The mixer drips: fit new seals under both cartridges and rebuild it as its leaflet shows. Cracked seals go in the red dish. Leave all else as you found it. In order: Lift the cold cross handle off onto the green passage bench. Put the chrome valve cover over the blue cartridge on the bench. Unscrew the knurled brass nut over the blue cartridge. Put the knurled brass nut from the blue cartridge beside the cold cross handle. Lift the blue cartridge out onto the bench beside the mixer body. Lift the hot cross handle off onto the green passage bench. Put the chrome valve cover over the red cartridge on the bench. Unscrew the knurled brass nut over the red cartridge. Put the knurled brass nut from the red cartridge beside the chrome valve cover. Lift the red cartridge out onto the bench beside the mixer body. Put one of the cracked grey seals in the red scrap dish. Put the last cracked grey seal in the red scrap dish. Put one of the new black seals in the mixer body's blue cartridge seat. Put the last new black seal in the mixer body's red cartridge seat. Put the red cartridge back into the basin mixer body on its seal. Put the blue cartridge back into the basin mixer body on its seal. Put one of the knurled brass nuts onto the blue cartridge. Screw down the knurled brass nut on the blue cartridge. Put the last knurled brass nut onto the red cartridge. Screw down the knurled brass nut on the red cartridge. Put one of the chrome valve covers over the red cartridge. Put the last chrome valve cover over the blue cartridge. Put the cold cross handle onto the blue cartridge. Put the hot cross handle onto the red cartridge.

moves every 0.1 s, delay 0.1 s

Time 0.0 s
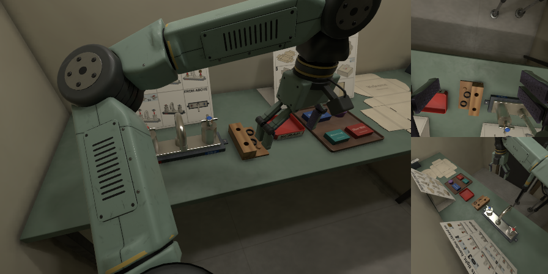C544 R547575329500600500407500463120e461539319 E478544

hold
B500499500
B500495498
B500489497
B499482495
B499477494
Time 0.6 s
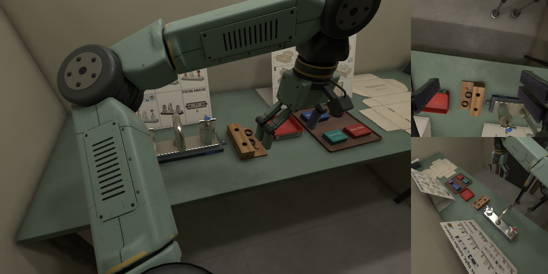C544 R547575329500600500407500463120e461539319 E478544

B499472492
B498468491
B498465490
B498462489
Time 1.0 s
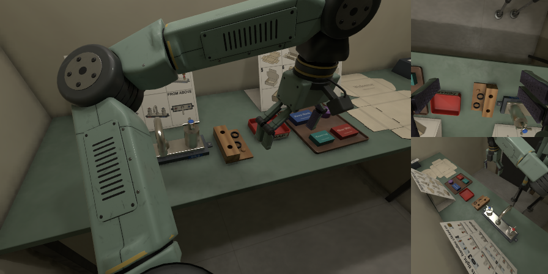C544 R547575329500600500407500463120e461539319 E478544

B498459489
B498457488
B498455488
B498455487
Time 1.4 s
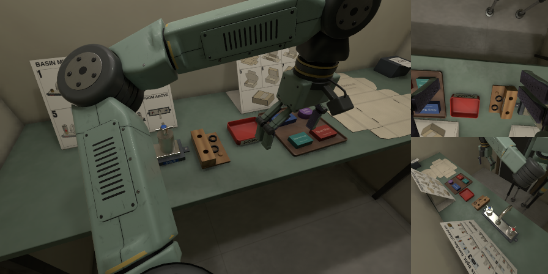C544 R547575329500600500407500463120e461539319 E478544

B498457488
B498459488
B498460489
B498463490
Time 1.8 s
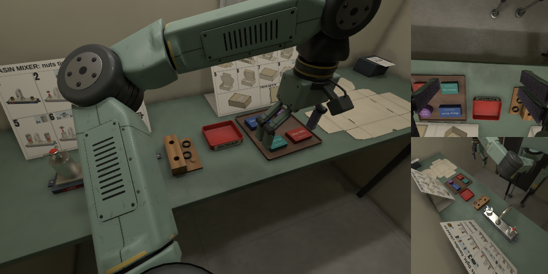C544 R547575329500600500407500463120e461539319 E478544

B498466490
B499470491
B499475493
B499481495
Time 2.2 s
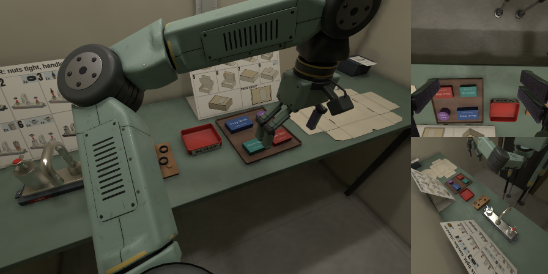C544 R547575329500600500407500463120e461539319 E478544

B499486496
B500491497
hold
hold
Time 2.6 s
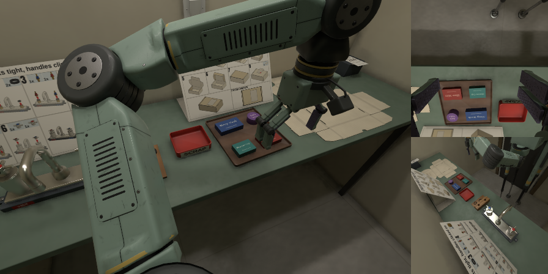C544 R547575329500600500407500463120e461539319 E478544

hold
hold
hold
E504500
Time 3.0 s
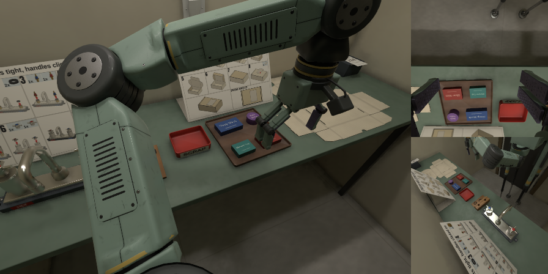C544 R547575329500600500407500463120e461539319 E478544

E522498
E552496
E587493
E617490
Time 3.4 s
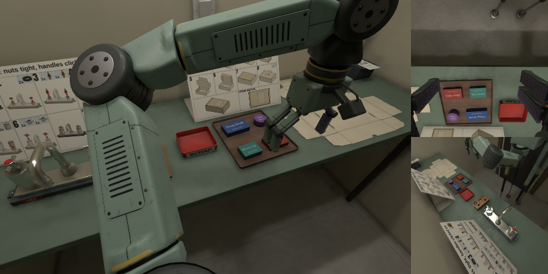C543 R554575325500600500405500470120e468539322 E482544

E633489
E635489
E622490
E596492
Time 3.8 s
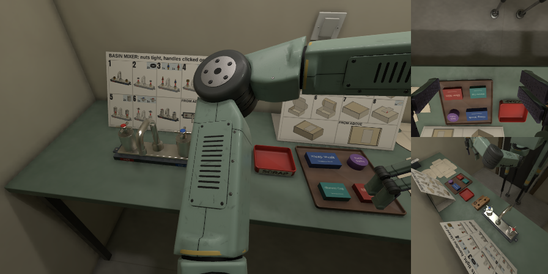C541 R595576286500600500402500521120e518540326 E512541

E559495
hold
hold
hold
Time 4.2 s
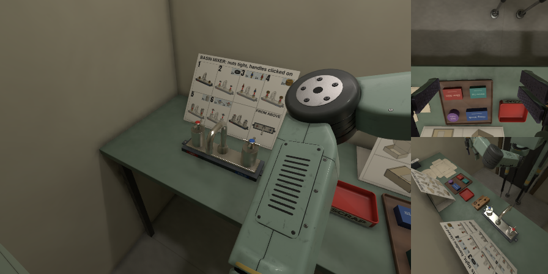C539 R608576252500600500414500551120e548540315 E531540

hold
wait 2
R497500504500499500460
R494501510500498500460
R489501518500497500460
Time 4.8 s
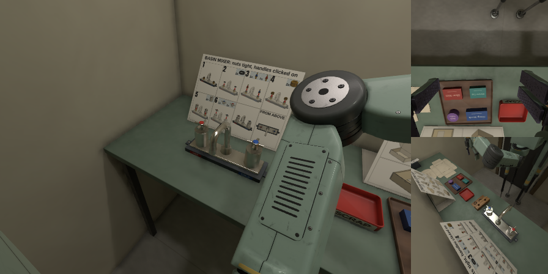C539 R608576252500600500414500551120e548540315 E531540

R485502525500495500460
R479503534500493500460
R475503540500492500460
R472503545500491501465
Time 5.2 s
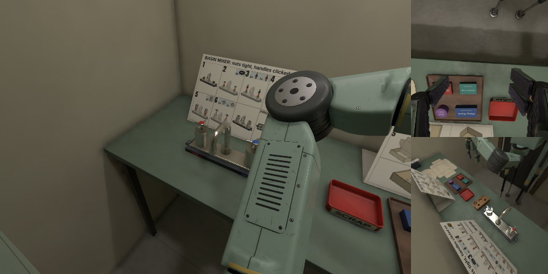C539 R602577262500600500411501546093e539543320 E531540

R471504546500491501500
R471504546500491501500e448504510
R471503547501491501500e443497504
R471503546501491500500e448501501
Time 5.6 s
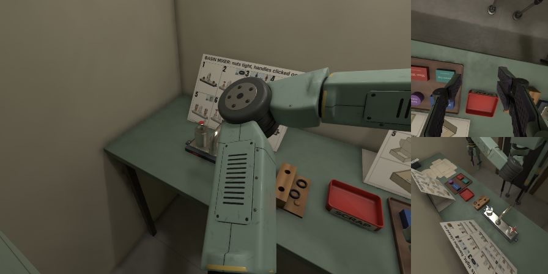C539 R591579281500600499406501534058e518548327 E531540

R471504547501490500500e449501498
R472504547500490501500e451497494
R471503547500490501500e455501493
R471503545500491500500e459500490
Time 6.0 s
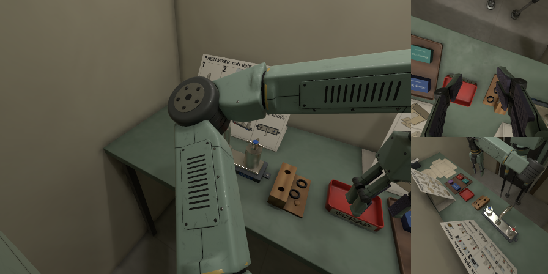C539 R578580301500600500402500520058e496547326 E531540

R471503547501491500500e460496487
R472503546501491501500e466498488
R471504548501490501500
R471504547500491500500
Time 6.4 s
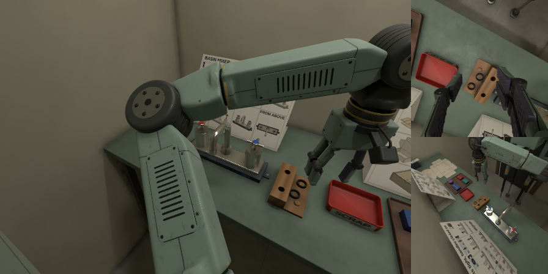C539 R566582320500600500400500507058e480547322 E531540

R472503546500491500500e477495487
R471503547501490500500e480491486
R471503546501490501500e484496490
R472504545501491500500
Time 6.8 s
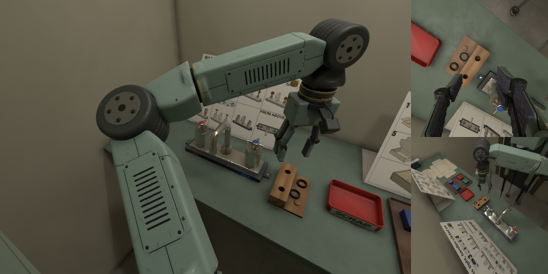C539 R554583340500600499400500493058e470547318 E531540

R475504542501492500500
R477503537501493500500
R482502530501494501500
R488502521501496501500
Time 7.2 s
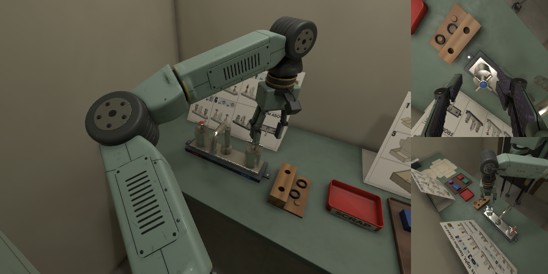C539 R543584357501600499402500481058e467550317 E531540

R493501513501497500500
R497500507
R499500502
hold
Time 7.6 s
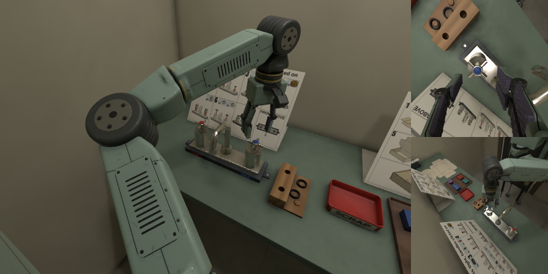C539 R539585364500600500403500477058e467550317 E531540

hold
R501504499
R501508498
R501513498
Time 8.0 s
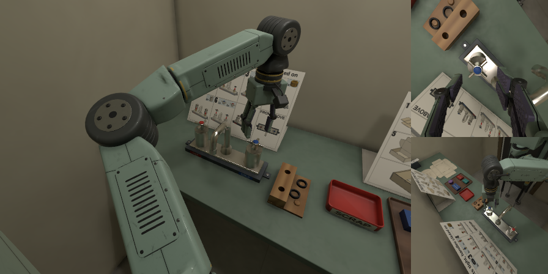C539 R539585363500600500403500477058e466551317 E531540

R500517499
R500521500
R500522500
R500519500
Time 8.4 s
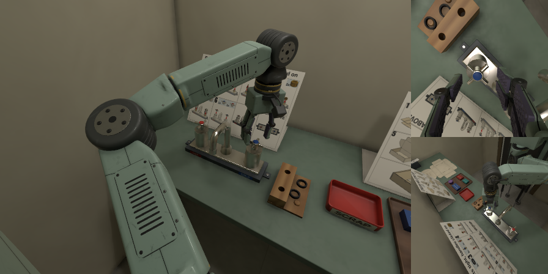C539 R540592363500600500403500477058e465554317 E531540

R500514500
R500507500
hold
hold
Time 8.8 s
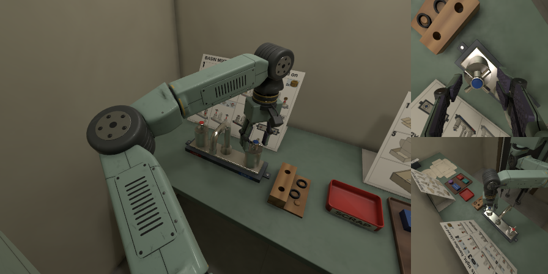C539 R540598363500600500403500477058e464557317 E531540

R500500500500501500464
hold
hold
hold
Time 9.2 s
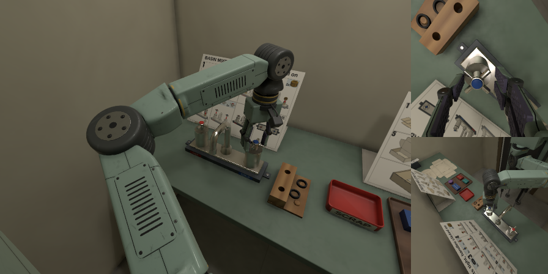C539 R540598363500600500403500477048e464557317 E531540

hold
hold
hold
hold
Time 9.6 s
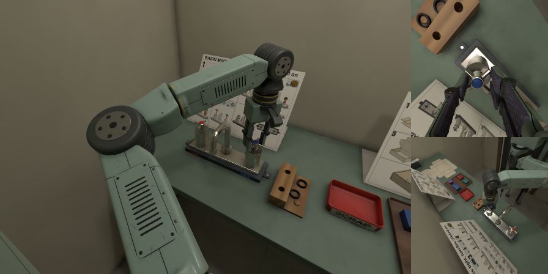C539 R540598363500600500403500477036e464557317 E531540

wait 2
R500494499
R501487499
R502477499500500500500
R506476500
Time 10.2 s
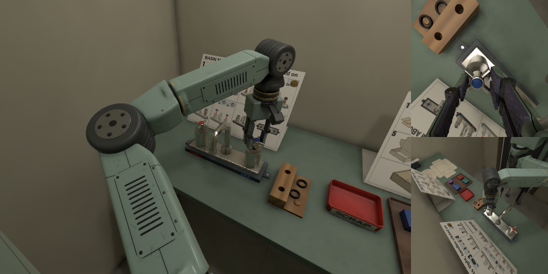C539 R540595363500600500403500477036e464556317 E531540

R517486501
R530500502
R542514503
R548520503
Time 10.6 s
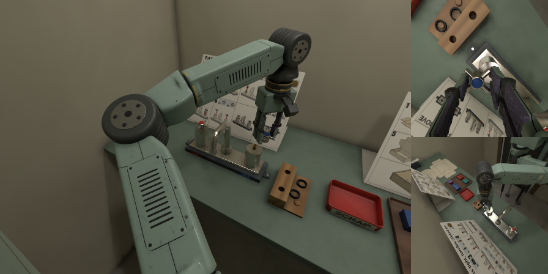C539 R549591363500600500403500477036e471553320 E531540

R551523503
R553524503
R553524503
R553524503
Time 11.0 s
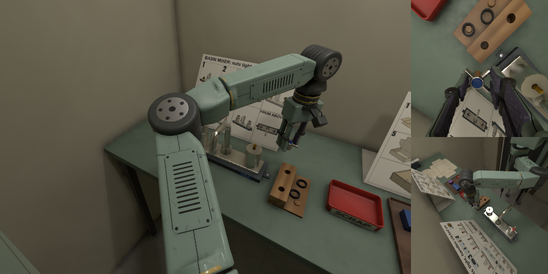C539 R570601365499600500403499477036e487556327 E531540

R553524503
R552524503
R548525503
R539526502
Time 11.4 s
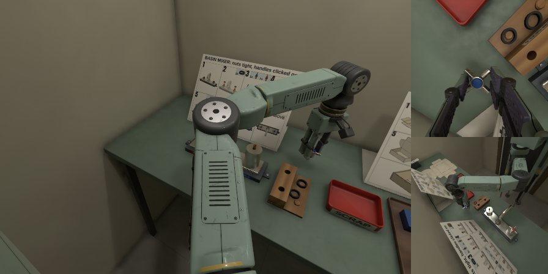C539 R592611366499600499403499477036e507560331 E531540

R524525502
R510524501
R502518500
R500512500
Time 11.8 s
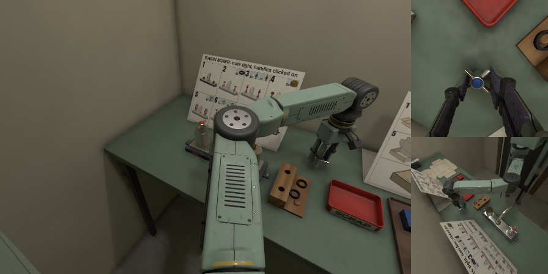C539 R600621366500600500403500477036e517566332 E531540

R500506500
R500502500500500500519
hold
hold
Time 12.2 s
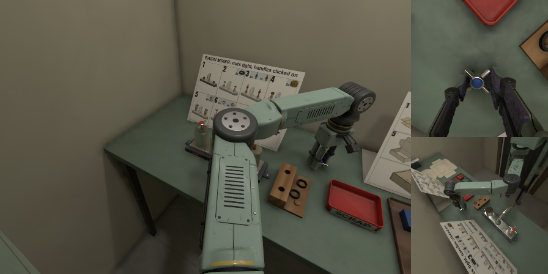C539 R600623366500600500403500477038e517567332 E531540

hold
hold
hold
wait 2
R500495500
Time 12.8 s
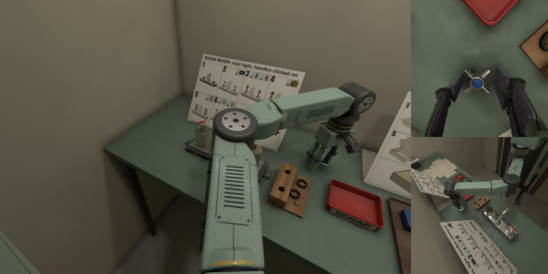C539 R600624366500600500403500477055e517567332 E531540

R500489500
R500480500
R498474500500500500514
R489472500
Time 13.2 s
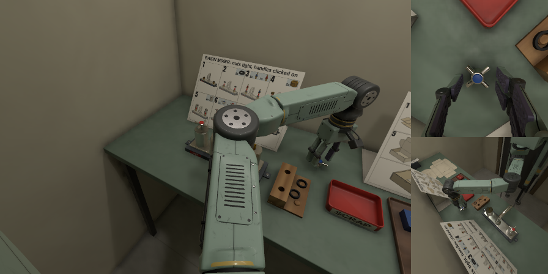C539 R600618366500600500403500477055e517565332 E531540

R478474499
R465477498
R456479498
R450480498
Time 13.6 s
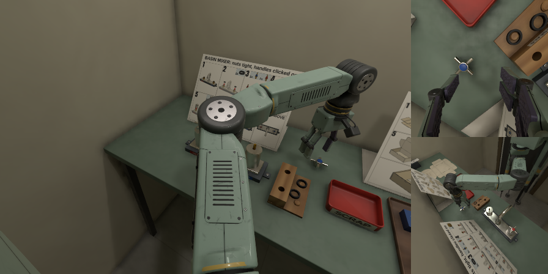C539 R590607366500600501403500477069e509559331 E531540

R450481497
R450481497
R451481497
R454483498
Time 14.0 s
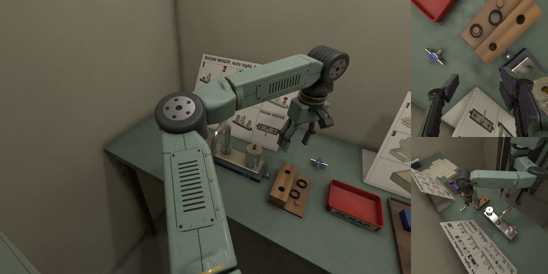C539 R569599364501600501403501477069e490555328 E531540

R458485498
R463489498
R466494499
R469501499
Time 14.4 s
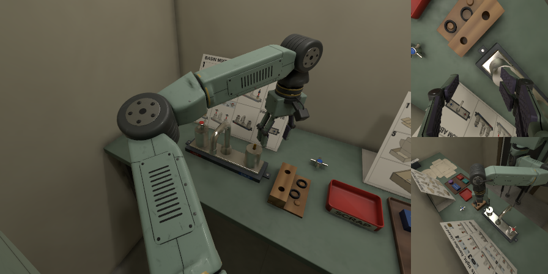C539 R552593364500600501403501477069e476553323 E531540

R472506498
R478507499
R486505499
R493503500
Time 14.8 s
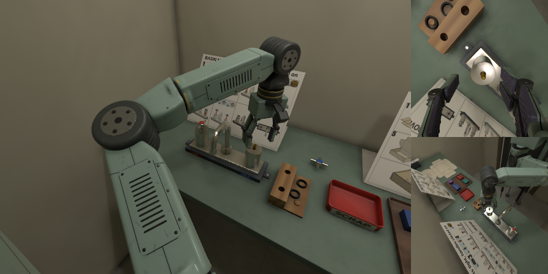C539 R542595363500600501403501477069e466555318 E531540

hold
hold
hold
R500504500
R500508501
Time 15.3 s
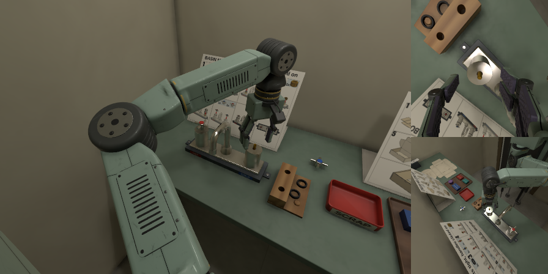C539 R541596363500600500403500477069e465555318 E531540

R500514501
R500518501
R500521500
R500520500
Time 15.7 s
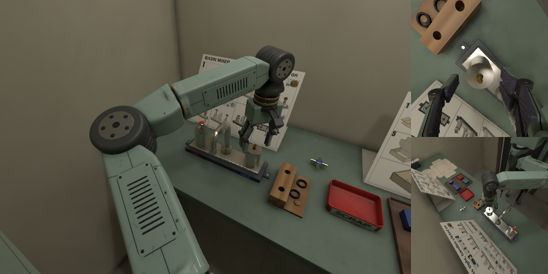C539 R541601364500600500403500477069e464558318 E531540

R500516500
R500510500
R500505500
hold
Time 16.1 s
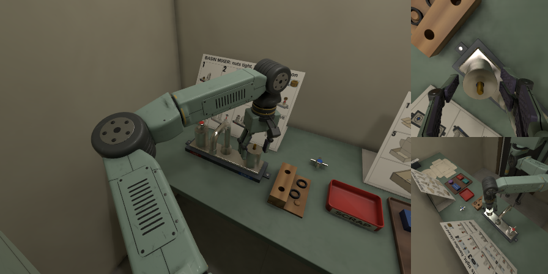C539 R541608363500600500403500477069e463561318 E531540

hold
R500500499500499500467
hold
R500500500500500500500
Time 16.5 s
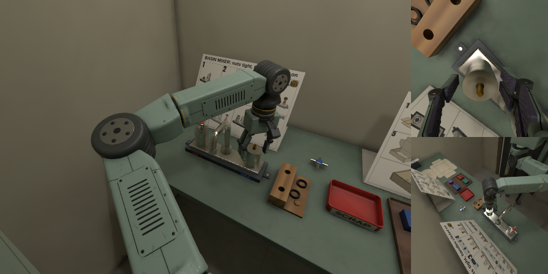C539 R541608363500600500403500476067e463561318 E531540

hold
hold
hold
hold
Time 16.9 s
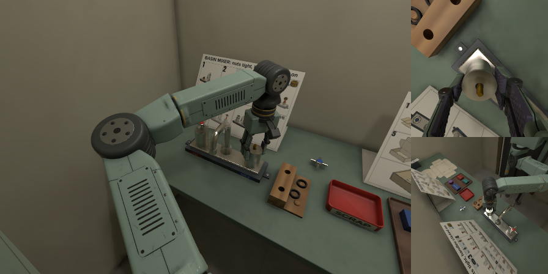C539 R541608363500600500403500477049e463561318 E531540

hold
hold
hold
R500494500
R500487500
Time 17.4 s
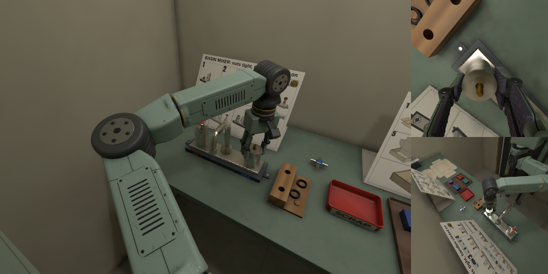C539 R541608363500600500403500477049e463561318 E531540

R500477500
R500469500
R500463500
R500461500
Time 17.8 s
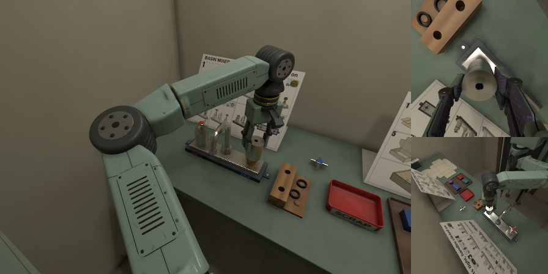C539 R541598363500600500403500477049e464557318 E531540

R501463499
R503466496
R510481486
R518498475
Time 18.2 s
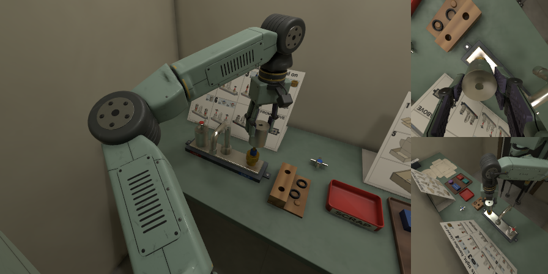C539 R542583362500600500403500477049e468550317 E531540

R526510465
R530516460
R532519457
R532520457e512498505
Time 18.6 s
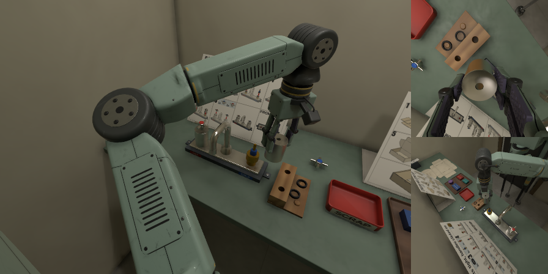C539 R552587347500600501403500477049e469549318 E531540

R532520456
R533520455
R533520455
R533520456
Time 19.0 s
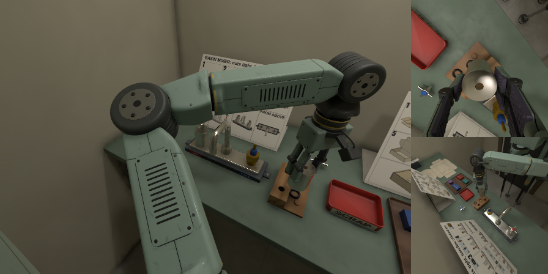C539 R566595329500600501403500477049e476547320 E531540

R532520456
R532520456
R529521460e535514515
R525522466e533519515
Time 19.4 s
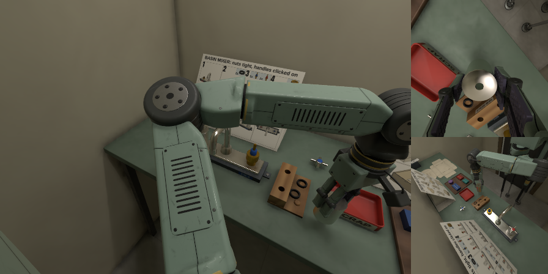C539 R579604311500600501403500477049e488547324 E531540

R515524480
R507523490
R502518497
R500512500
